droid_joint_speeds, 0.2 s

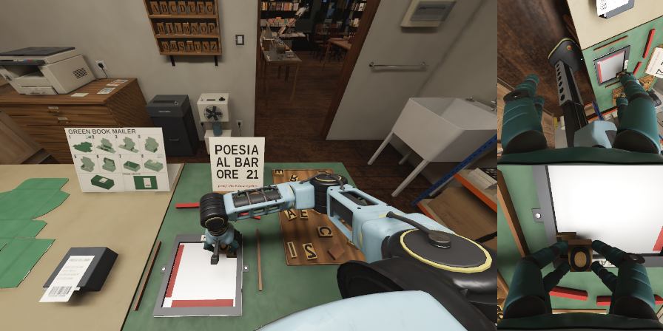R joints 53 28 -81 111 57 -93 15, 357 -47 65, -1 -1 -100, 43 90 -1, 31, tips 19 -23 130, 19 24 131, -19 24 131, -19 -23 131. L joints 95 119 -71 117 -57 110 -36, 245 434 349, 0 -39 -92, 72 -64 27, 112, tips 19 66 131, 19 -66 131, -19 -66 131, -19 66 131. Torso joints 800. Base. Camera 127 -32 653, 65 -30 -70, -42 -91 0

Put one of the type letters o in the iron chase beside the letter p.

[0.06, -0.24, -0.09, -0.26, 0.01, 0.07, 0.01, 0.86, 0.000, 0.000, 0.000, 0.000, 0.000, 0.000, 0.000, 0.000, 0.000, 0.000, 0.000, 0.000, 0.00, 0.01, 0.00, 0.03, 0.00, -0.01, 0.01, 0.00, 0.000, 0.000, 0.000, 0.000, 0.000, 0.000, 0.000, 0.000, 0.000, 0.000, 0.000, 0.000, 0.004, 0.000, 0.000, 0.00]
